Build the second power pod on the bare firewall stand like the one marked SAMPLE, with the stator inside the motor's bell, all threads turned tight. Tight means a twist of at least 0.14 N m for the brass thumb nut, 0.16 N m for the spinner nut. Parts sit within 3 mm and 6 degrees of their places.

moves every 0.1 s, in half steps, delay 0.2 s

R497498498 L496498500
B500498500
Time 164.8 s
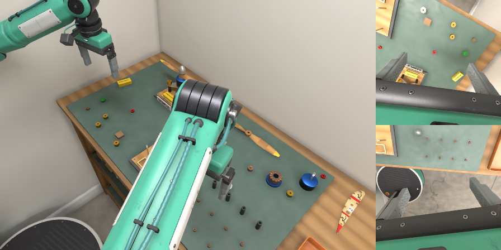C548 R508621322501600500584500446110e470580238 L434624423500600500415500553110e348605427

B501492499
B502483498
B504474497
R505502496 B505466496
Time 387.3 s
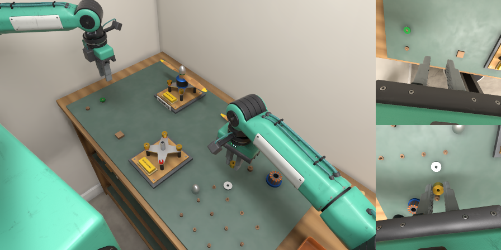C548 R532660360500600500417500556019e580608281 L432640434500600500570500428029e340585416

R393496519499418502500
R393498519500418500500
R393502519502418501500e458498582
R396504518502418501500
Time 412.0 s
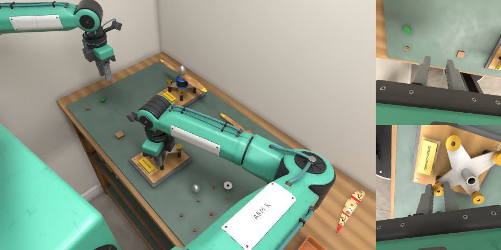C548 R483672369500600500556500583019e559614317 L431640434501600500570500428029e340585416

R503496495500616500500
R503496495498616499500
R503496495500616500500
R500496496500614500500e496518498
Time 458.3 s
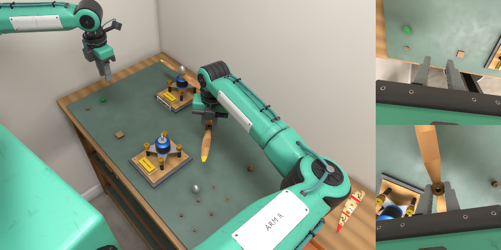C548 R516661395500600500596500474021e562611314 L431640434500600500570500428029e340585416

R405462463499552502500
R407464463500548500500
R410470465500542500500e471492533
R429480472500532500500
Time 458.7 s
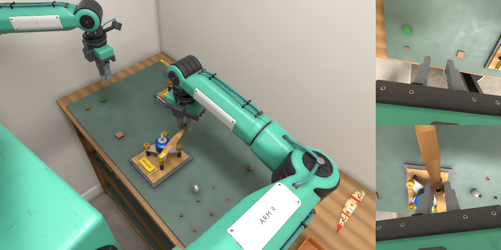C548 R497653387500600500580500441021e558610320 L431640434500600500570500428029e340585416

R452492479499522502500
R477498487
hold
R501498498
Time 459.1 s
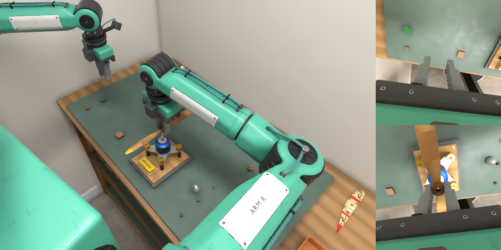C548 R483650383500600500567500426021e554610324 L431640434501600500570500428029e340585416

hold
R499500497
R499510497
R501518498
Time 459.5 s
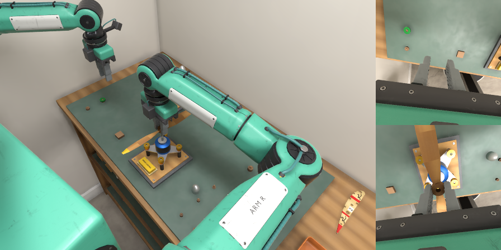C548 R483650383499600500567500425021e554610324 L431640434500600500570500428029e340585416

R502522496
R502520496501500498500
R500516496
R499512497
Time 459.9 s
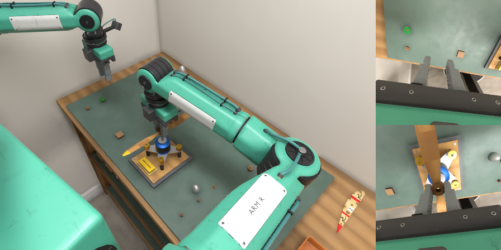C548 R483654383499600500567500425021e554612323 L431640434501600500570500428029e340585416

hold
hold
hold
R502504496
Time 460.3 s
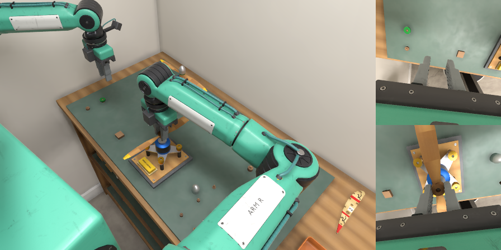C548 R483657383500600500567500425021e553613323 L431640434501600500570500428029e340585416

R502508496
R502510496
R501510498
hold
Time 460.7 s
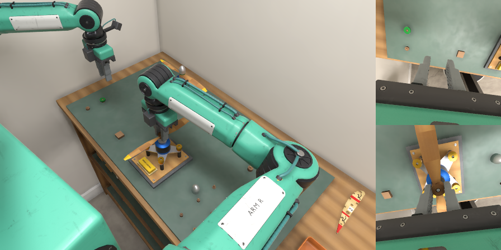C548 R483658383500600500567500426021e553614323 L431640434501600500570500428029e340585416

hold
R500498496
hold
hold
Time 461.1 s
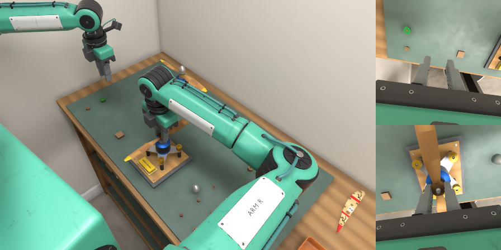C548 R483659383500600500567500425021e553614323 L431640434501600500570500428029e340585416

R501504498
R501512498
R501514498
R501510498500500500512
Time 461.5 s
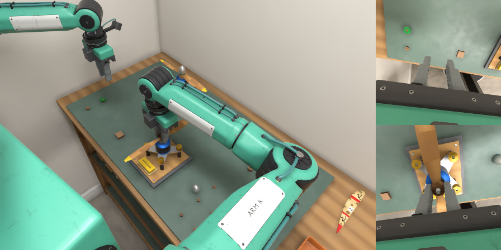C548 R483660383500600500567500425021e553615323 L431640434501600500570500428029e340585416

R500504496
R500502496
hold
R501498498
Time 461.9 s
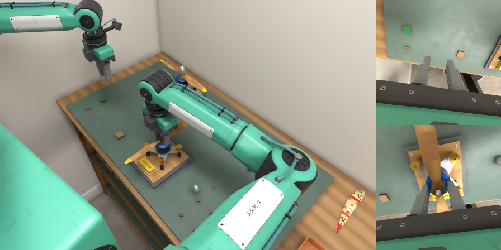C548 R483662382500600500567500425033e553616323 L431640434501600500570500428029e340585416

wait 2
R499494497 L499500497500498500508
R499476497 L493512505500486500500
R501452498 L483528516500468500500
R506424501 L473548529500448500500
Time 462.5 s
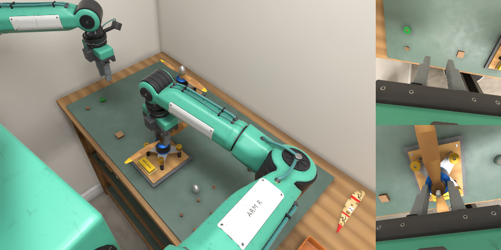C548 R483662383500600500567500425033e553615323 L431640434501600500571500429037e340586416

R514408507e506442505 L465560536500434500500
R537408520e514416498 L462568542500422500500
R558420532e514420494 L462570542500416500500
R576438544e517446488 L463572540500412500500
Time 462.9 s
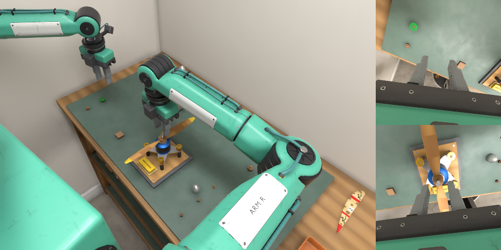C548 R485646384500600500567500426033e555603324 L425651441501600500593499462037e336590414

R585456548 L463574540502414501500
R590472553 L466574539502422501500e500518500
R594482554 L467570535500432500500
R594494554 L475554524500450500500
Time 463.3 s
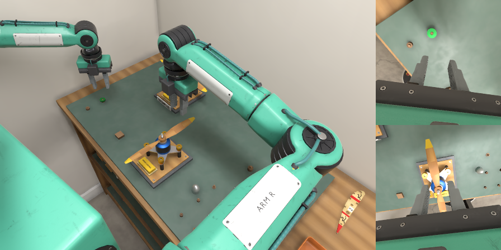C548 R501634394500600500567500426033e557595321 L417667450500600500597500523037e334594413

R594500554 L485538513502466501500
R594506554 L494518504502482501500
R594512554e484498514
R592520554e477496524
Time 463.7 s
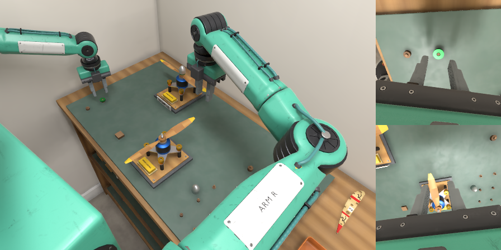C548 R521633406500600499567500426033e557594322 L413678455500600500585500553037e334596413

R585522550 L501496498
R564524538
R542524523
R520514510
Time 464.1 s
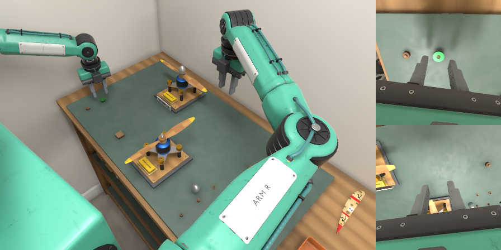C548 R539637417500600499567500425033e553594326 L413678455500600500584500554037e334596413

hold
hold
hold
hold
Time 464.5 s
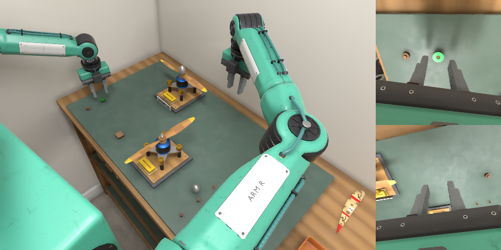C548 R543640420500600500567500426033e552595327 L413678455500600500584500554037e334596413

hold
L502496496
L503496495
hold
hold
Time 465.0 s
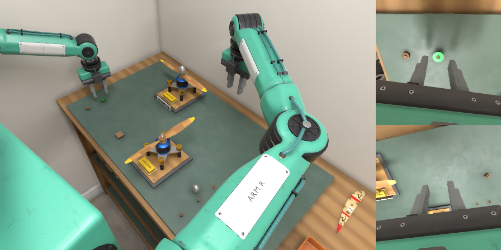C548 R543640420500600500567500426033e552595327 L413678455500600500584500554037e334596413

hold
L501512498
L502524496
L500530496
L500528496
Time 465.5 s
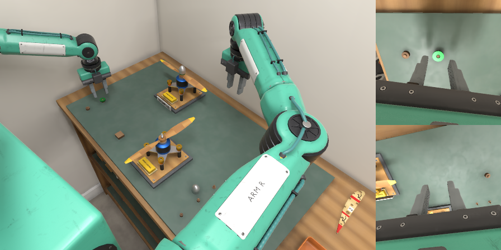C548 R543640419500600500567500426033e552595327 L413680455500600500584500554037e335597414

L500522496
L499512497
L501502498
hold
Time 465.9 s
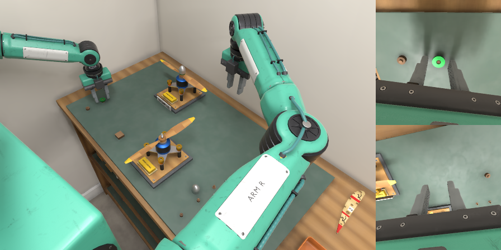C548 R543640420500600500567500426033e552595327 L413685454500600500584500554037e335598414

L501498498500500500463
L499498497
hold
hold
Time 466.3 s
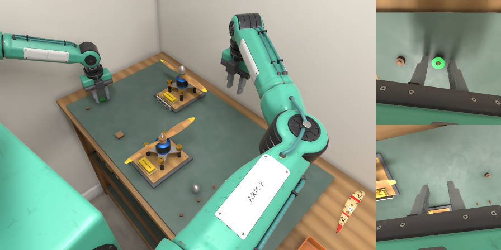C548 R543640420500600500567500426033e552595327 L413686455500600500584500554021e336598415

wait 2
L501482498
L502466496
L503442495
L507422490
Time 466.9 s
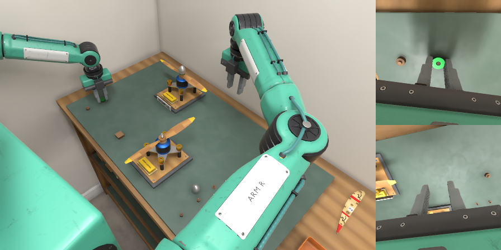C548 R543640420500600500567500426033e552595327 L413684455500600500584500554021e335597414

L519408478
Re495502506 L533404465e507474504
L547412449e520470510
Re493500505 L557422439
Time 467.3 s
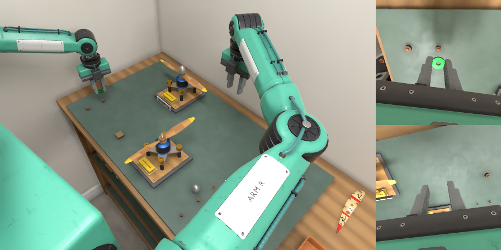C548 R543640420500600500567500426033e552595327 L416668452501600500584500554021e333593413

L565438430
L570446425
L572460420
L575468419
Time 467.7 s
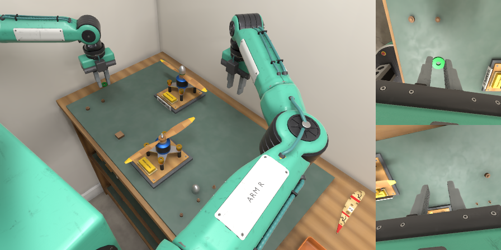C548 R543640420500600500567500425033e552595327 L428653439500600500584500554021e340588416

L578476418
L579480416
L577484415e583482525
L577490415e590476521
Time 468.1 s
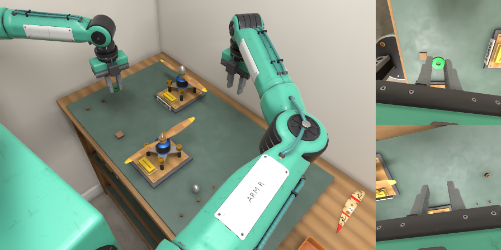C548 R543640420500600500567500426033e552595327 L444647423500600500584500554021e353585422

L579494416
L579498416
L579500416
R499498497 L577504415e606490505
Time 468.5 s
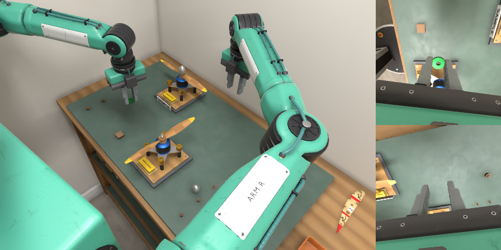C548 R543640419500600500567500426033e552595327 L460646406500600500584500554021e372581426

L576510417
L572514421
L557516439
L537514460
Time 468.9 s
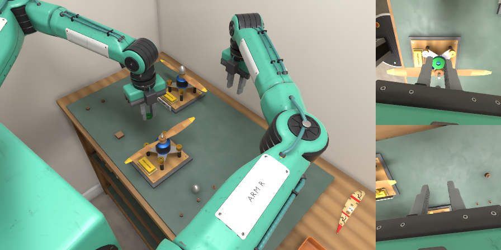C548 R543640420500600500567500426033e551595327 L476648389500600500584500554021e395580426

L516510481
hold
hold
hold
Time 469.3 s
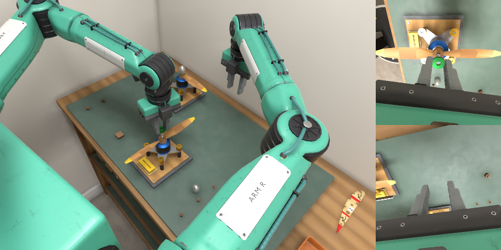C548 R543640420500600500567500426033e551595327 L483650383500600500584500554021e402581425

hold
hold
L499508497
L499518497
L499522497
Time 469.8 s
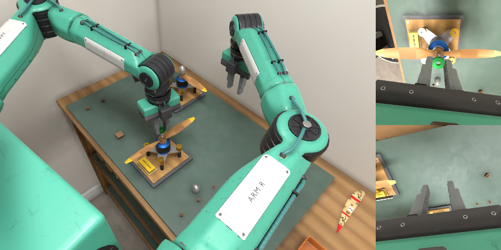C548 R543640420500600500567500425033e551595327 L483650383500600499584500554021e402582425

L501520498
L501516498
L499512497
L499506497
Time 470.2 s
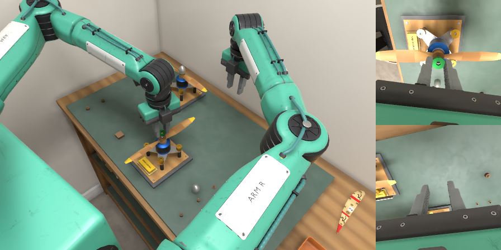C548 R543640420500600500567500426033e551595327 L483655383500600499584500554021e402584425

hold
hold
hold
L499504497
L499508497
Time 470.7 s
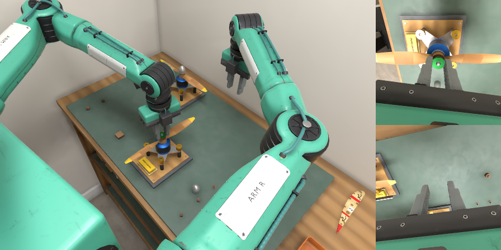C548 R543640420500600500567500426033e551595327 L483657383500600499584500554021e402585426

L499510497e502502501
L499508497500500500512
L499504497
L499502497
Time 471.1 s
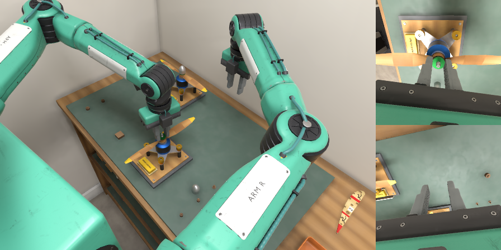C548 R543640420500600500567500426033e551594327 L483658383500600499584500554031e403585426

hold
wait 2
R506496474500506500527 L499478497
R516496448500514500500 L501460494500498500500
R529496418502522501500 L510460485500486500500
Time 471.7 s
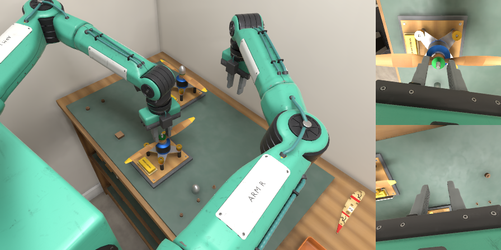C548 R543640419500600500567500425034e553595326 L483659383500600499584500554033e403585426

R533496400502528501500 L522476473502470501506
R536494389499534502500 L531496464502450501500e545492489
R538494385499538502500e564506405 L535512459500434500500e554498486
R538496385499538502500e558504399 L535520459500424500500
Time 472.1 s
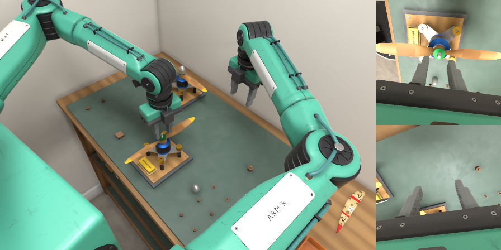C548 R548639402500600501553500415060e568598309 L486652379500600500575500566039e408582424

R535494386500538500500 L534522459501418498500
R535496386498538499500 L531526459501414498500
R536498386497538501500 L530530461500414500500
R536496386499538502500 L532528462500414500500
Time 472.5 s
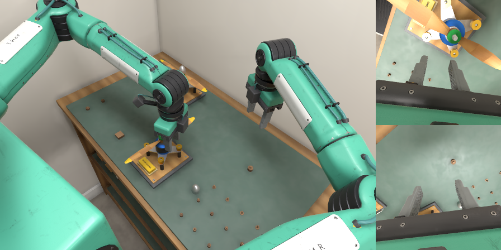C548 R556639379500600501528501404060e579599287 L493657371500600500529500596039e419583421

R535498386499538502500 L532530462500414500500e553516477
R535500386497538501500e518498391 L530530461501414498500e549512477
R535500388497536501500 L529530463501414498500
R534498390500534500500 L528532465499414497500
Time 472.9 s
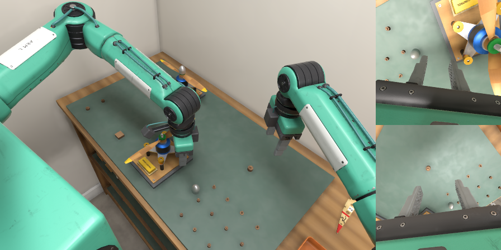C548 R564639356500600501501501400060e584600263 L500663363500600500469500595039e430586417

R531504395500530500500 L527534467498414499500
R524508418498522499500 L525536468500422500500e543524476
R515510447498514499500 L524536469500432500500
R505508476 L515530478501450498500
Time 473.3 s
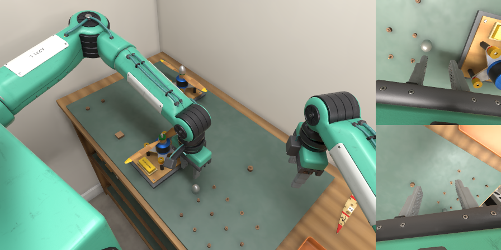C548 R572640333500600501478501402060e584599241 L507671356500600500420500560039e439591412

L508522488501466498500
L502510496501482498500
R497496501500500500500
hold
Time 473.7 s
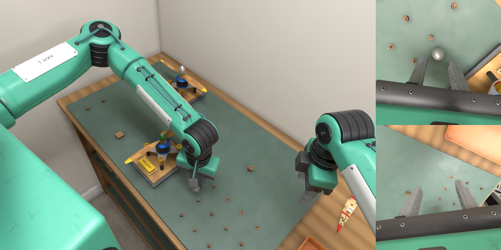C548 R573641329500600500474500403060e584599238 L510676352500600500405500530039e443594409

hold
R496498498
hold
L496498500
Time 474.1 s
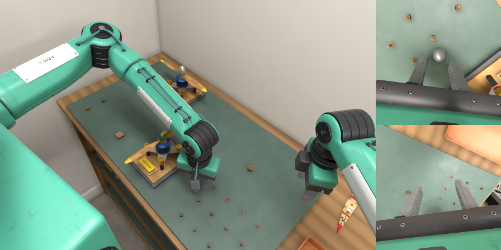C548 R573641329500600500474500403060e584599238 L510677352500600500404500529039e443594409

L495498502
L495498502
hold
hold
L496510498
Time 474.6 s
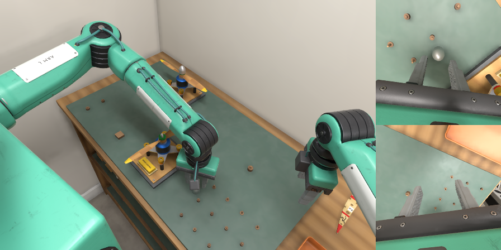C548 R573641329500600500474500403060e584599237 L510677352500600500404500529039e442594410

L497522496
L497534496
L496540498
L496540498e507522495
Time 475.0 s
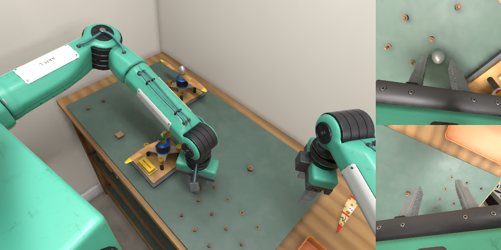C548 R573641329500600500474500403060e584599237 L510681352500600500404500529039e443597409

L496530498
L498518499
L498508499
hold
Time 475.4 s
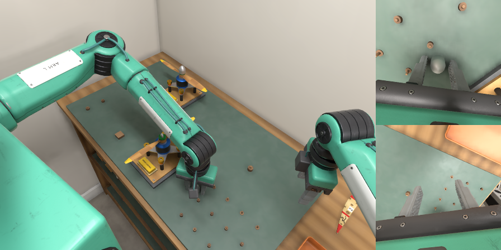C548 R573641329500600500474500403060e584600238 L510688352500600500404500529039e444600409

L496502500498500499461
hold
L498502499
hold
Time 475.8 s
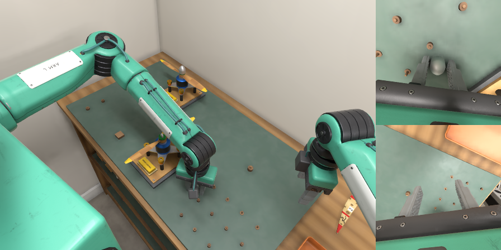C548 R573641329500600500474500403060e584600238 L510688352501600500404501529024e443601409

hold
hold
L498502499500500500500
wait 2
R475502510503506512500 L497488501500492500500
R451510523507512526500 L494474504500482500500
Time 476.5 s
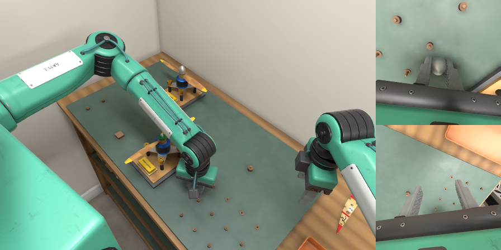C548 R573641329500600500474500403060e584600238 L510688352500600500404500529024e444601409

R423518534511516537500 L487452514500470500500
R406522543516518541500e500522509 L475436524500462500500
R396524549517518542500e500526509 L465422536500454500500
R392524552519518543500e498532513 L456422545500450500500e442448532
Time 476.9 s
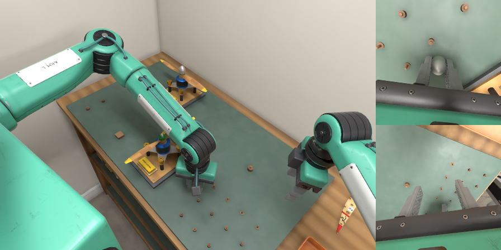C548 R563644334481598507466500406060e584603239 L508681354500600500401500514024e440596412

R394526553521520544500e497538512 L451422554500448500500
R397524552522520542500 L448426557500450500500
R397524552523520540500 L444432560500450500500
R396524554525520541500 L443436563500450500500
